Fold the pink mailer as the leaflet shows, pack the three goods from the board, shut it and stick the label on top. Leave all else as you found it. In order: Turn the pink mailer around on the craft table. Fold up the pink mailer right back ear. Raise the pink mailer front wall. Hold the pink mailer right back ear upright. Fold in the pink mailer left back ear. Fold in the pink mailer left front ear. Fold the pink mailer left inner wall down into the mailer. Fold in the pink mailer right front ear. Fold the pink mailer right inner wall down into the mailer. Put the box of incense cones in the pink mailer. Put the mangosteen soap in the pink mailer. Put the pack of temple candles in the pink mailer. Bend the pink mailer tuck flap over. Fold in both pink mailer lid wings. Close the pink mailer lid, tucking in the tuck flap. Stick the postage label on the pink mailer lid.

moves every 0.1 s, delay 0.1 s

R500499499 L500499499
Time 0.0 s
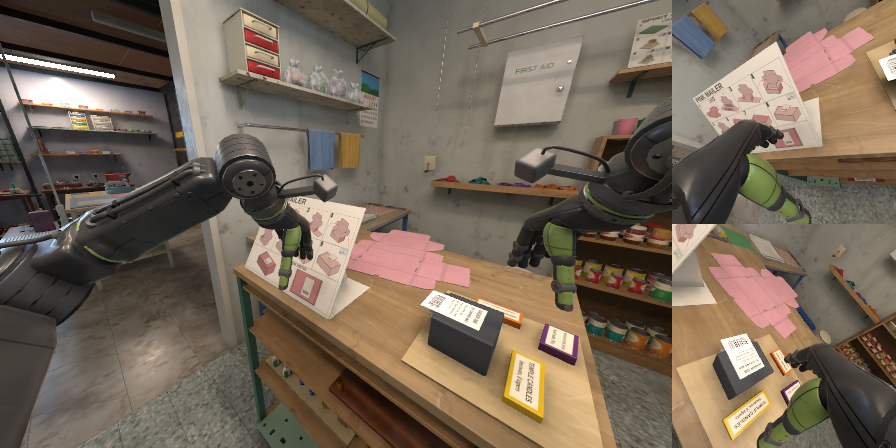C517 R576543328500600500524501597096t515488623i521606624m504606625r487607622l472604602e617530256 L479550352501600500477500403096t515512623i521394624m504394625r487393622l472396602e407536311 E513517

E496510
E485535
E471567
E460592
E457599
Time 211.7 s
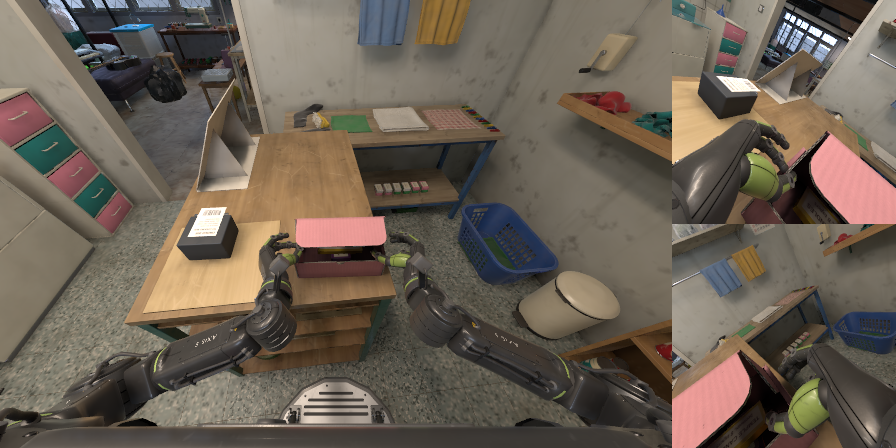C548 R530614338441544568576499566055t515512624i524582625m506581626r490541565l478540558e608607256 L472614338547540579586501449018t515466624i523418626m507449628r490457557l478458552e404616263 E500548

R520477503495479487500 Lr500501502
R519475505495479486500
R515473505495480485500l500499501 Lt500498499r500500501
R509472505495481485500 Lt499500499m499506497
R501471506494482484500
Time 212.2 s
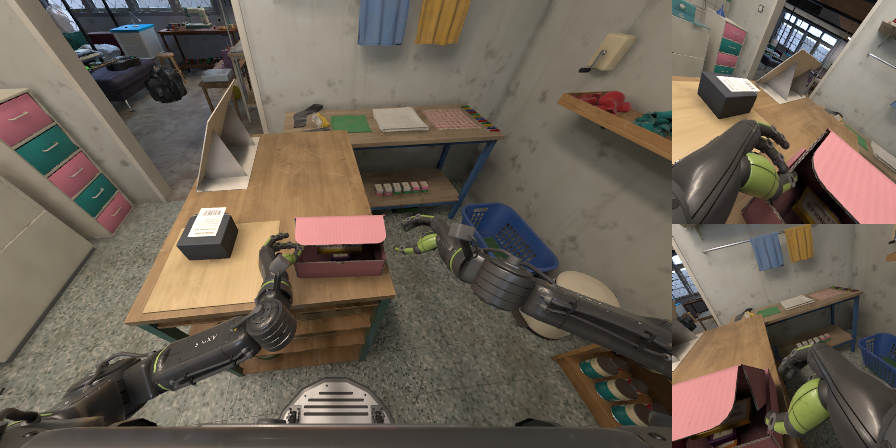C548 R539605338434563540546492589055t515512624i524582625m506581626r490540566l479540559e626577257 L472614338547540579586501449018t517467624i524417626m507450627r490459560l479460554e404616263 E500548

R491470506494483482500 Lt499499500
R483470505494483481500
R476471505493484480500e477493554 Lm500504498
R471473505493486480500e469489560
R467478504494489481500 Ll500500501
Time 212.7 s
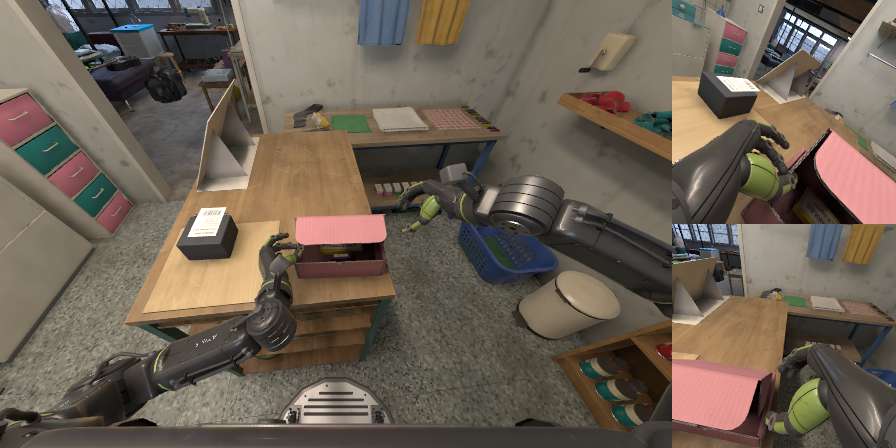C548 R537590340449585512512494599055t515512624i524582625m506581626r490540566l478539560e621568276 L472614338547540579586501449018t516468624i524417626m506452626r490458560l479460554e404616263 E500548

R465485503494492481500
R463493503493494482500
R460500503494496483500
R460506502495498484500
R463509501495499485500
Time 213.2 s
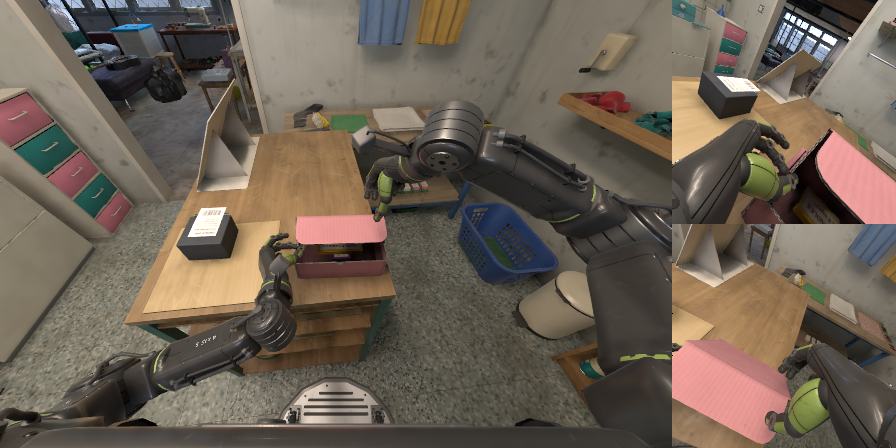C548 R518583342485598491494508600055t515512624i524582625m506581626r490540566l478539560e596561305 L472614338547540579586501449019t516469625i524417626m507452626r490458560l478460555e404616263 E500548

R473513501496500490500
R487518500498500495500
R497516499
R501507499
hold
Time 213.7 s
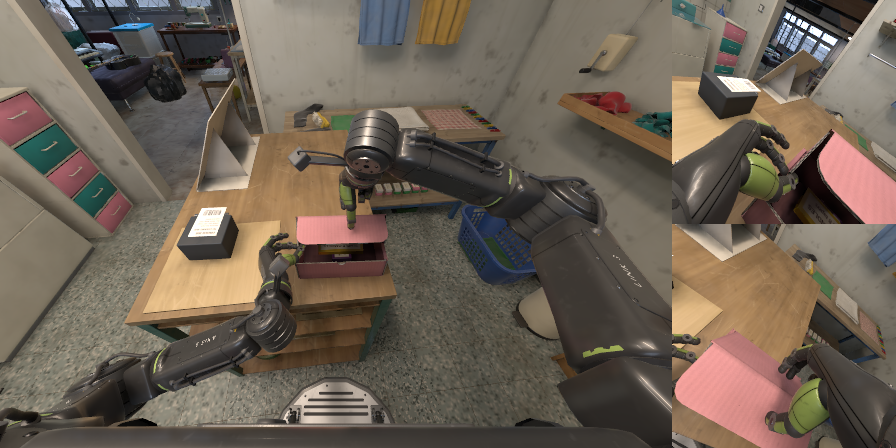C548 R506591343502599485495515599055t515512624i524582625m506581626r490540566l478539560e580560313 L473614338547540579586501449019t516469625i524417626m507452626r490458560l478460555e405616263 E500548

hold
hold
hold
hold
R502499500
hold
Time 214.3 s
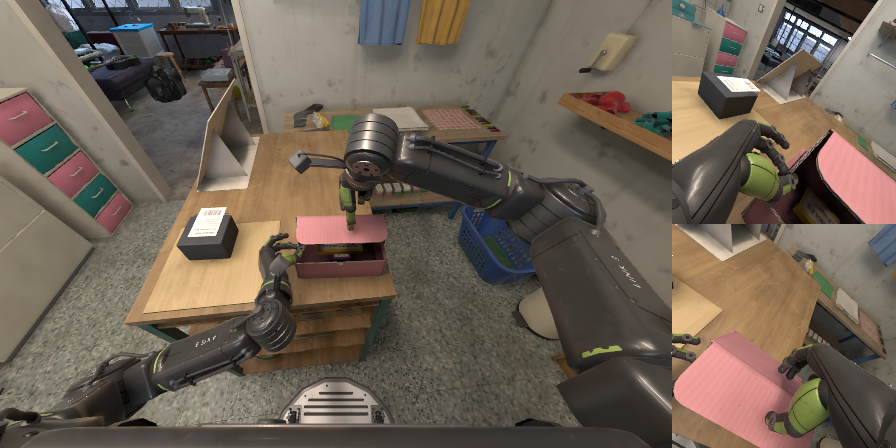C548 R506591343501599485495515599055t515512624i524582625m506581626r490540566l478539560e580560313 L472614338547540579586501449019t516469625i524417626m507452626r490458560l478460555e404616263 E500548

hold
R500499498t500501500i499499500m500499500
R501503497501500500500t500511500i499489500m500495500 Lt499499499m500499499r500500501
R502507496e505503498 L501500498499501500500t499507500i500501500m501485501r500501503l501500502
R502508495502501501500t500505500i500495500m500495500e504502498 L501501491498504500500t499515500i500502500m502474501r500501505l500500502
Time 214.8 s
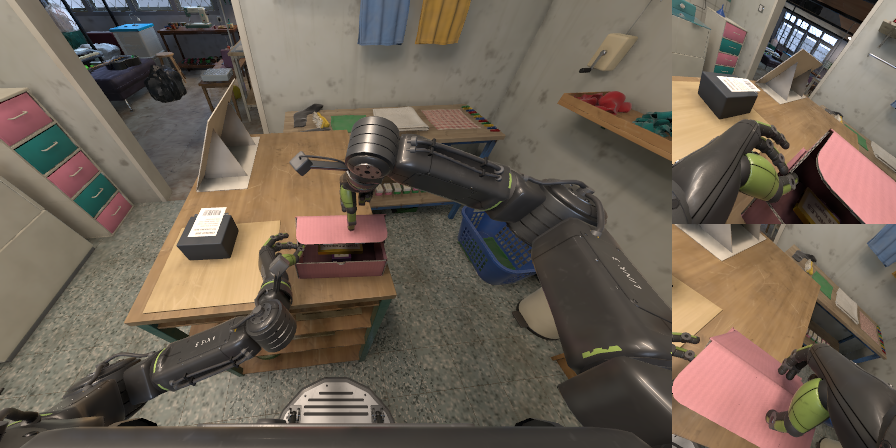C548 R507592343501599486495514599046t515516625i523576625m506579626r490540566l478539560e580561313 L473614338547541578586501449020t516469624i524417626m507451626r490458561l478460555e404616263 E500548

R502509495503502501500t500504500i500497500m500495500 L500501485498509501500t499517500m500472500
R502509494508501500500t500500499i501500500m500499500 L495498485497512503500m498480499r500501503l500500502
R501508495514500500500t501508499i500497500m500497499r500501499l501501499 L489493491495514506500
R501509495517500501500r500501498l501501498 L482484499494517510500m499496499r500500501
R501509495518500501500i499497500m500497499r500500497 L476477506493519513500l500501501
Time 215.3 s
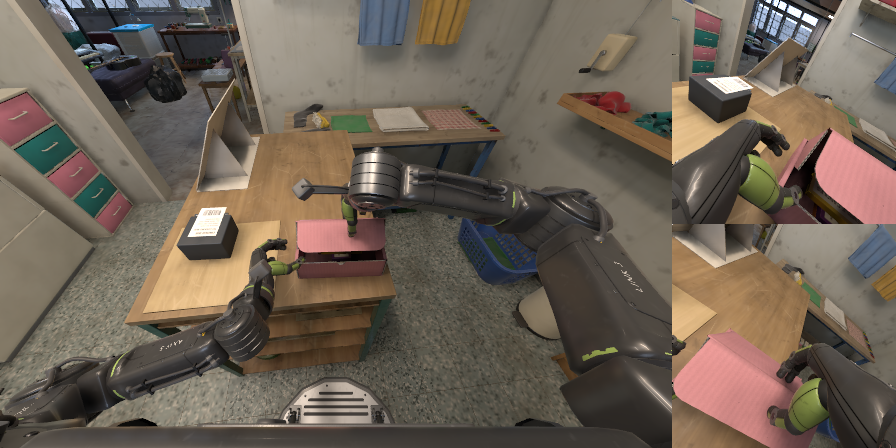C548 R507596341500600502497498600038t515519624i524572625m506574625r490540565l479539559e583563311 L470613332558549564573501432052t515486624i524419626m506420626r490460566l478460558e393609261 E500548

R501509495518500500500t500507499i500497500r500500497l500500498 L473475510491520515500e454433508
R501510495518500500500t500507499i500497500m500498500l500500498 L472476510490520515500e461431501
R502510496518500501500i500497500m500498500 L470478513489519515500l501500501e471438495
R502510496517500501500 L469480517488517515500
R501509496517501501500t501506499i499495499m500498500 L466482522487516514500
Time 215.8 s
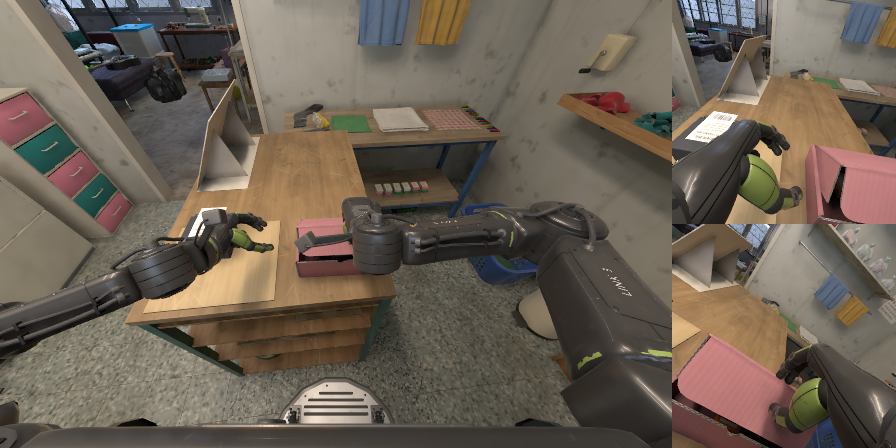C548 R507601340499594535496465594033t515523624i524570625m506571625r490540562l479540556e585568309 L454601338559575532544504410052t515487624i524419626m506420625r490460566l478461559e372576262 E500548

R501509496517501501500r500501499 L464486526486516514500
R501508496515500501500l500500499e497508499 L463489530484515515500
R501509496512500500500i500497500r500501498 L463491533483514515500
R502510496511500500500l500501498 L462493535483513515500
R502513494511500500500t501502500r500501498 L460494535483513516500
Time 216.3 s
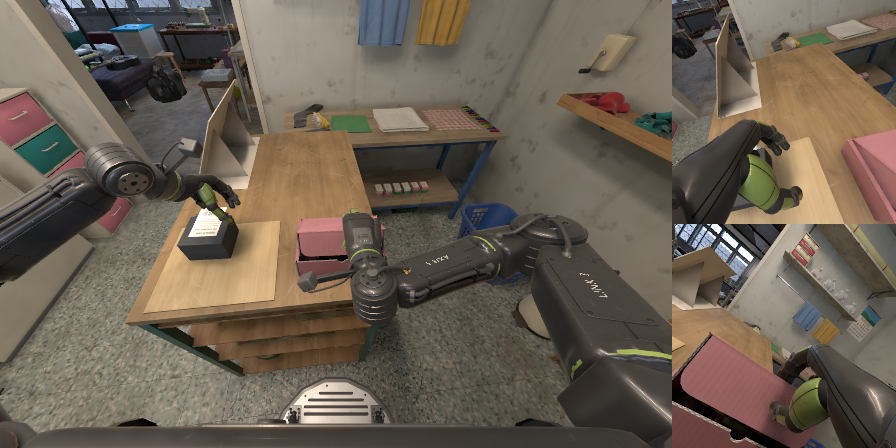C548 R507605339498581559497441581030t514525623i523569625m506570625r490541561l479540555e584574309 L432595354540591493519485403053t515487624i524419626m506420625r490460566l479460560e372566270 E500548

R502516493513500501500t501500500i500498499 L461494535484513516500
R501517493514500501500t501499501i500499500m500501500 L463495534484512516500
R501511495509500501500t501499501r500499501l500499501e496516495 L467499532486510514500
R501504498504500500500t501499501r500499502 L471502530488509512500
Rt501499500i500499499m500501500r500499503l501499502 L479511527492506510500
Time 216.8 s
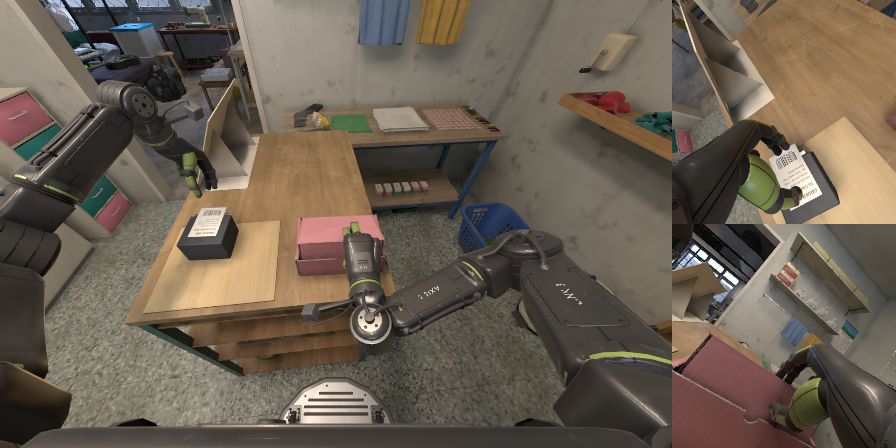C548 R507610336497568573498427568031t515524624i524570626m506571625r490541560l478540555e581582306 L410594371511591460505459409052t515487624i524419626m506420625r490460566l479460560e388560295 E500548

R501500499l501500502 L489522525496503506500
Rr500500502 L495522517499501503500
Rt500498500r500500502l500500502 L498512507
Rt500501500i499497500m500499500r500500501l500500501
Rt500505499i499496499m500497499r500500498l500500499
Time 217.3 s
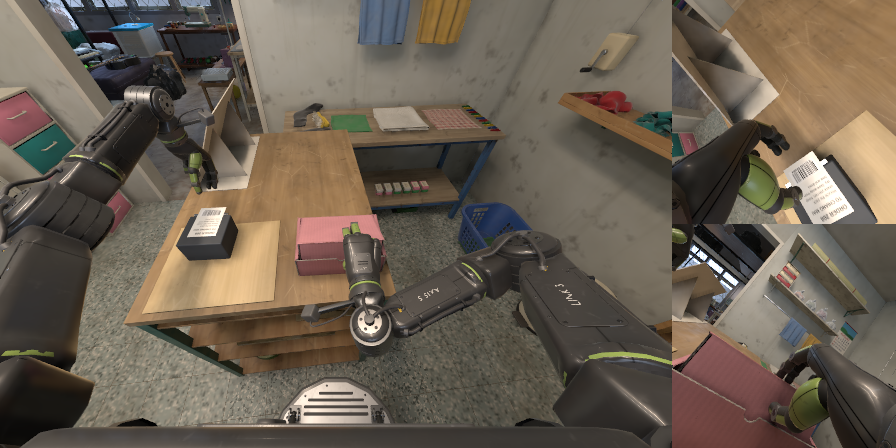C548 R507610336497567574498426567032t515523624i524570625m506572625r490541563l479540557e581582306 L405601380503589454504454411052t515487624i524419626m506420625r490460566l479460560e402557306 E500548

Rl500500498
Ri500495499r500500497l500500498
Rm500498500r500501497l500501498
R502500500l500501498 L502499498
Ri500497500l500501498
Rt500502500m500499500
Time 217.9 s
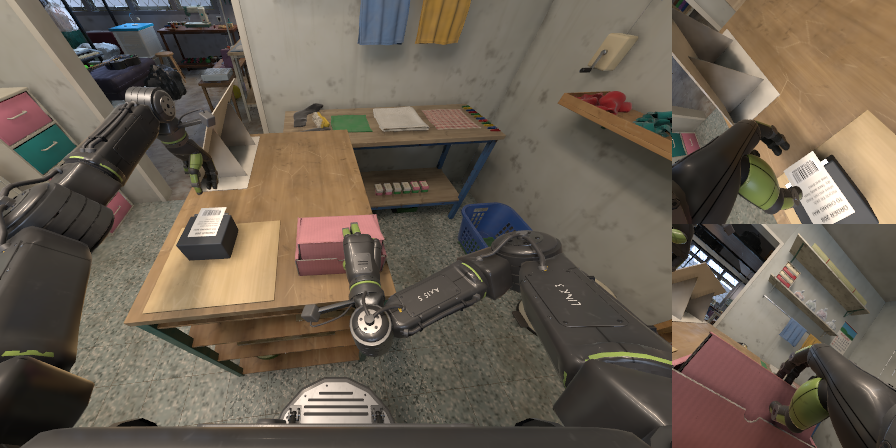C548 R508611336497567574498426567030t515525624i524569625m506570625r490542560l478541554e581582306 L405601380503589454504454411052t515487624i524419626m506420625r490460566l479460560e402557306 E500548

Rt500501500i500498500m500501500
Rt500500501r499500501l501499501
R501500500496500500500i500499500r500500501 L501501499
R501501503482499499500t500501500l500500501 L501511498
R501501505469498498500t500499499i500501500r500500499l500501499 L500521496
R501502501471498498500t500497499i500503500m500503500r500500499 L499526495500499501500
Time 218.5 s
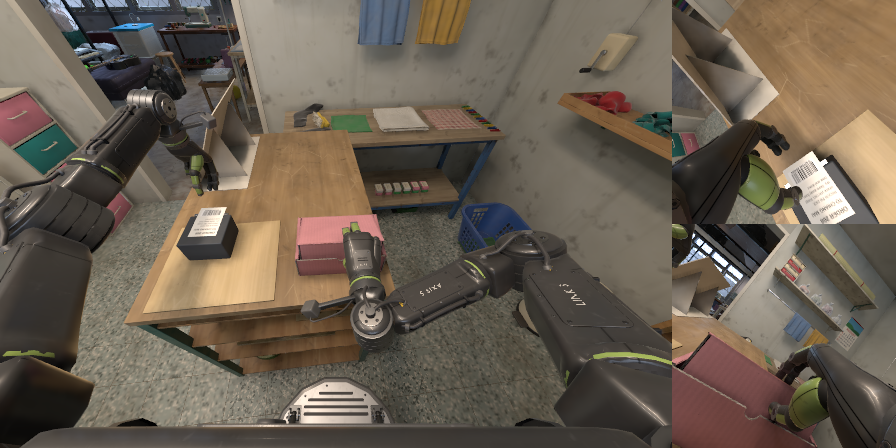C548 R508611337497576565497435576032t515523625i524570626m506571625r490542560l479540554e583581306 L405604380503589454504454411052t515487624i524419626m506420625r490460566l479460560e402559306 E500548

R501504497479499499500 L500528495
R500506497483500499500t500498500 L500524492
R501506498484500499500i500501500 L500516489e490508491
R501506498486500499500i500501500 L501507486
R501507498490500500500 L502501484
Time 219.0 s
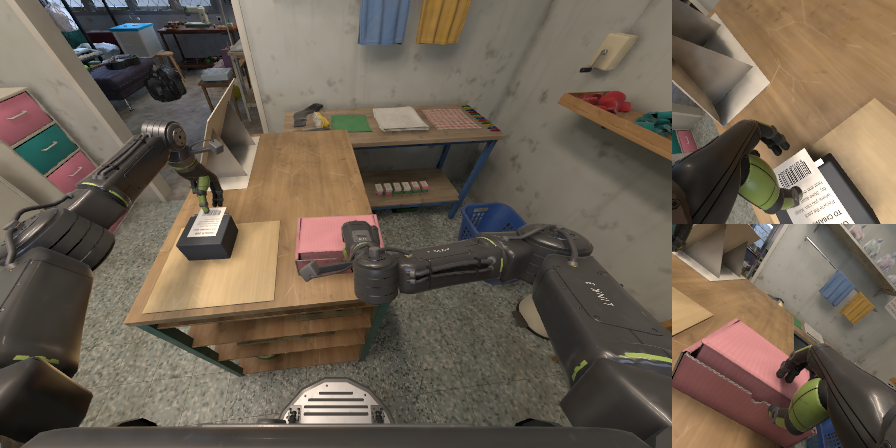C548 R508614335498596529495471596037t515521624i524573626m506574625r490542559l478541553e586577306 L404617376502589454505454411052t515487624i524419626m506420625r490460566l479460560e398566301 E500548

R501508498493500500500m500499500 L502496486
R501508498494500500500 L502492488
R501508498496500500500i500499500 L502489492
R501508499498500500500i500498500 L501488495
R501506499m500499500 L501491497500499500500
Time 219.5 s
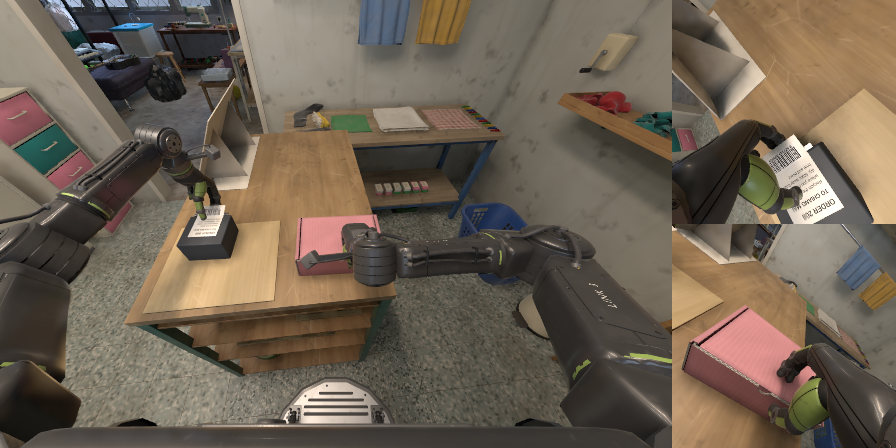C548 R508619334499599515495484599038t515521624i524575626m506574625r490542559l478541553e587578305 L405616370502589454505454411052t515487624i524419626m506420625r490460566l479460560e391567296 E500548

Ri500498500
L501499500500500500500
R501504499498500499500i500497499
hold
hold
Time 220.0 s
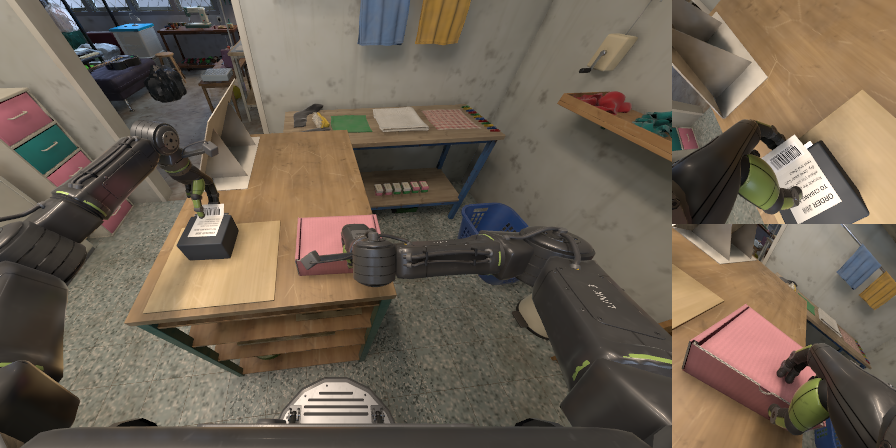C548 R508619335499599515495485599037t515521624i524574625m506573624r490542559l478541553e587578305 L405614370503589454506454411052t515487624i524419626m506420625r490460566l479460560e391566296 E500548

Ri499497500
Rm500501501
L501498499
L501497499
Ri500496500m500501501
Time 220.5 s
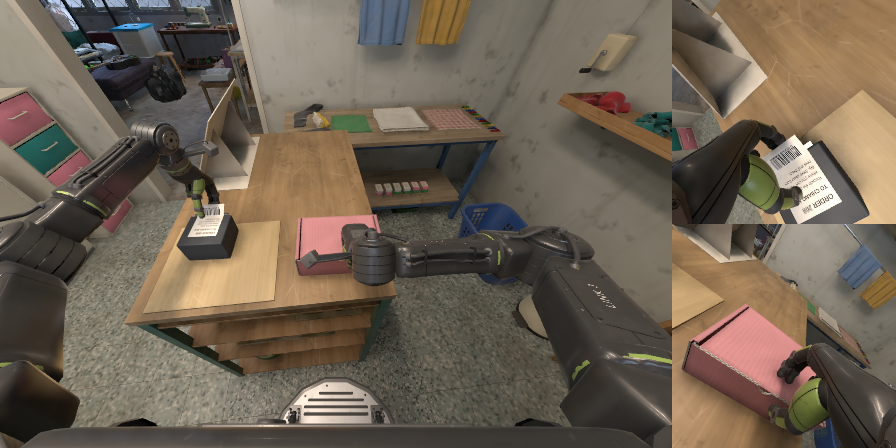C548 R508619335499599515495485599037t515521624i524574625m506573624r490542559l478541553e587578305 L405614370503589454506454411052t515487624i524419626m506420625r490460566l479460560e391566296 E500548

hold
Rm501502501
Ri500496500
R501500498t500503501i500494500m500497501r500499507l500498506 Lt500495500i500505499m500505500
R502488498499499499500m500496501 L500500500
R503478501499495499500t500503501i499494500e506483503 L500501501t500495500i500505500
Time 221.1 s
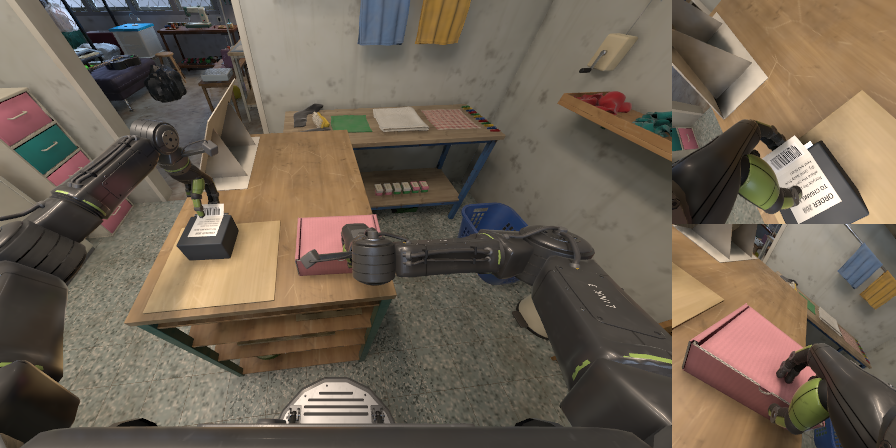C548 R508619334499599514495486599034t515522624i524570625m507572625r490541562l478540556e586578305 L405613370503589454506454411048t515485624i523422625m506422625r490460566l479460560e391566296 E500548

R507477507499489499500t500505500i500495500m500494500 L501500501t500496500i500504500m500505500
R511484512498482498500t500505500i500495500m500494500 Lt500496500i500504500m500505500
R514491515497477497500t500505500i500494500m500494500 L501498500i500505500
R515494517497475497500t500505500i500495500m500494500 L501498501t500496500i500504500m500505500
R515494518497474497500t500505500i500495500m500494500 L501499502t500496500i500504500m500505500
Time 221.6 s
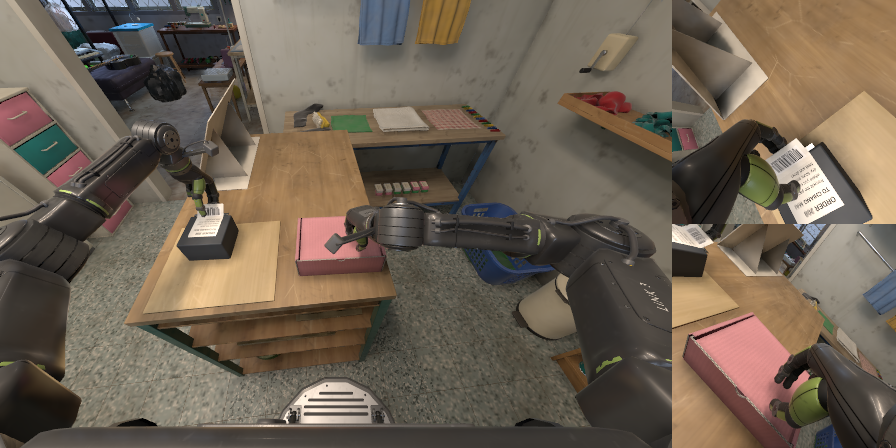C548 R512611340500600510465491593019t515528625i524562626m506563626r490541566l478539559e596569303 L405614371503589454506454411035t515479624i523429625m506429625r490460566l479460560e392566297 E500548

R515494518497474497500t500505500i500494500m500494500 Li500504500
R515494518497474497500t500505500i500494500m500494500 L500499501t500496500i500504500m500505500
R514494518498473497500t500505500i500494500m500494500 L500499501t500496500i500504500m500505500
R514495517498473497500t500506500i500494500m500494500 L501499501t500496500i500504500m500505500
R515495517498474496500t499506500 L501499501t500496500i500504500m500505500
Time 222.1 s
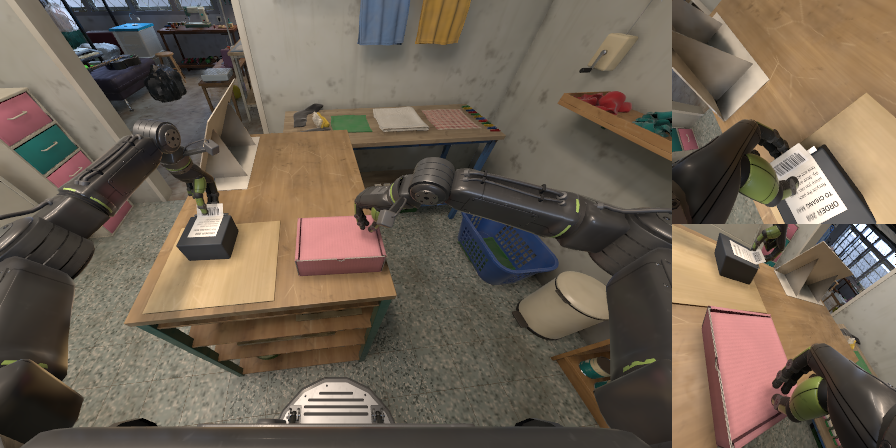C548 R520608351502600505424499565003t516536625i524554626m506554626r490541566l478539559e605561297 L405614372503589454506454411023t515474624i523435625m506436625r490460566l479460560e393566298 E500548

R514494518498474496500t499506499 L501499502t500496500i500504500m500505500
R514495517497473497500t500503499i499497499m500498499 L500498501t500496500i500504500m500505500
R514495517497473497500t501506498i499496499m500496498r500500499l501500499 L500498501t500496500i500504500m500505500
R514495517497473496500t501511496i498494498m499494497r500500497l501500497e477496517 L500499501t500496500i500504500m500505500
R513494517498473496500t501507498i499497499m499496498 Lt500496500i500504500m500505500
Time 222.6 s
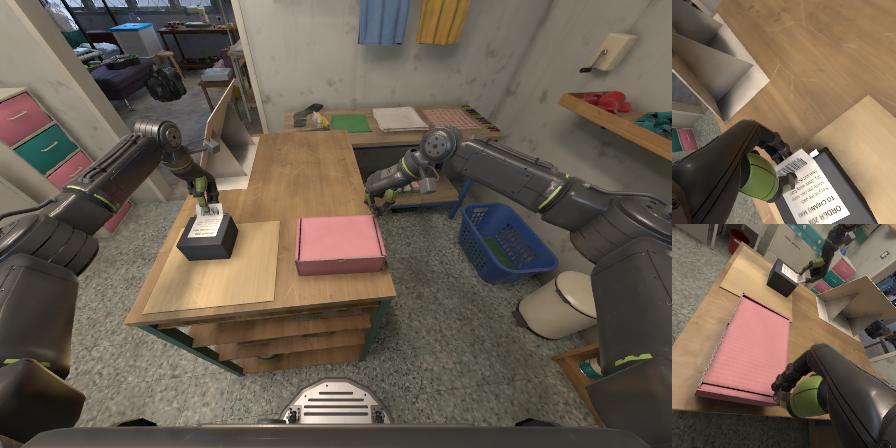C548 R528606361507600501402507521000t515541624i524550626m507550625r490541565l479539559e600560301 L405614373503589454506454411011t515468624i524441625m506444625r490460566l479460560e394565299 E500548

R511495514498477497500t500503499i499498499m499498499r500500497 L500499500t500496500i500505500m500505500
R506497506499488499500r500500497l500501498 L501499500t500496500i500505500
Lt500495500i500505500
Rt501504499r499501498 Lt500495500i500504500
Lt500499500i500501500
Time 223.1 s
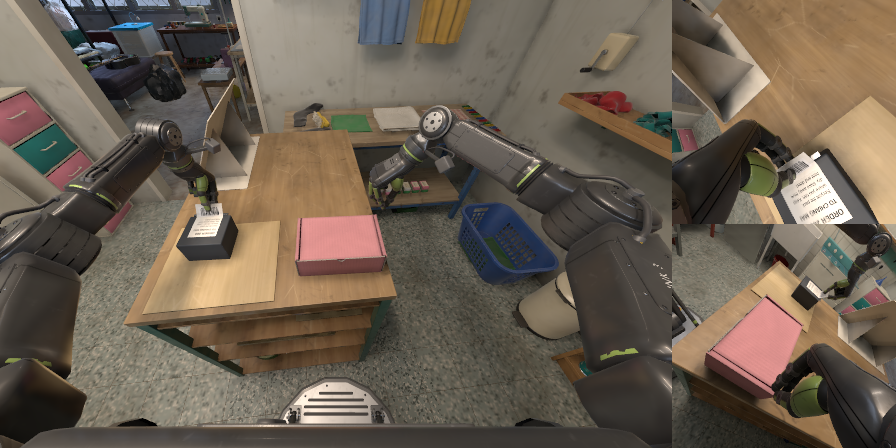C548 R532604365510600501401510495000t515541624i523550625m506550625r490541561l479540555e591558307 L405614374503589454506454411000t515463625i524447626m506449626r490460566l479460560e395565299 E500548

L501499499t500494498i499502499m500504498r500500499l500500499
Ri500498499 Lt501489496i499504498m499507497r500500497l500500497
Lt501486494i499505497m499508496
R501499499 L501494497t501487495r500500497
L501484494t501487495i499505498m500508496r500500497l501499498
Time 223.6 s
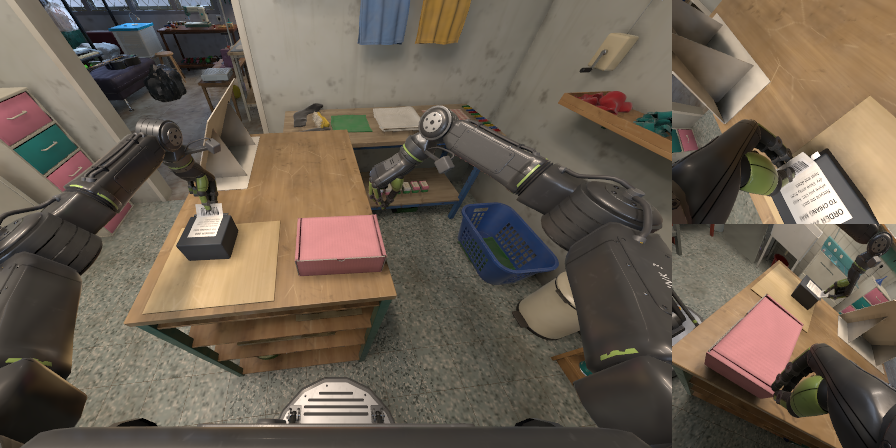C548 R532604366510599501401510495000t515541624i524550625m506550625r490541560l479540555e591558307 L405614374503589454506454411000t515461624i523449624m506450625r490460564l479460557e395565299 E500548

L501476491l501499498
L501473490r500500497l501499498
L502473490r500500497l500500498
L503474490500501500500
L505476491500503500500i498506498r500499497l500500498
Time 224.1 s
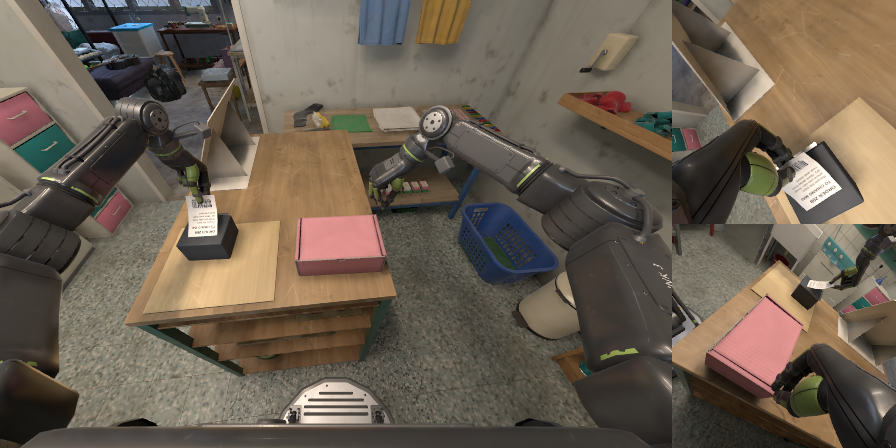C548 R532604366510599501401510495000t515541624i524550625m506550625r490541560l479540555e591558307 L405603370503589455505455411000t516461624i524449625m507450625r490460560l479459554e391562297 E500548

R500499499500499500500 L509479491500507500500
L513481492499510500500l500499498
L517484492498514501500e505491506
L522486492499517501500r500499499
L527488493498521501500
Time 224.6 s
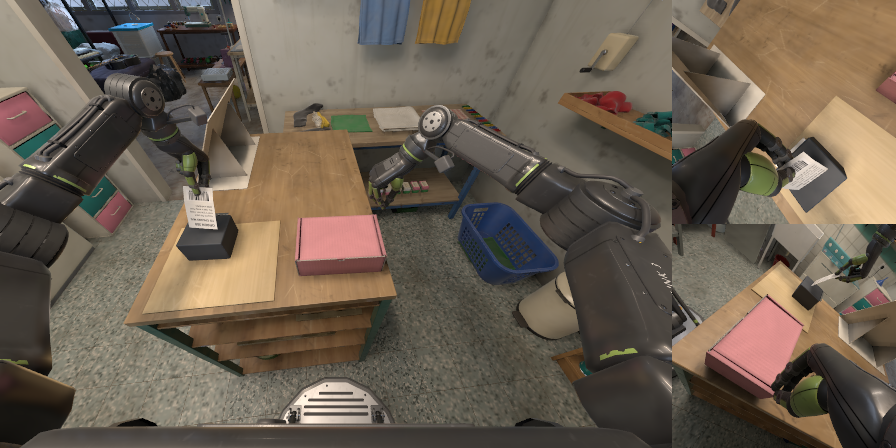C548 R532604366510599501401510494000t515541624i524550625m506550625r490541560l479540555e591558307 L411592366493589454489453412000t516461624i523449625m507451625r490459557l478459552e391558297 E500548

L530490493498524501500
L532493493498526501500r499499499l500500499
L532494493498527501500
L533494493498527501500
L532495493498527501500
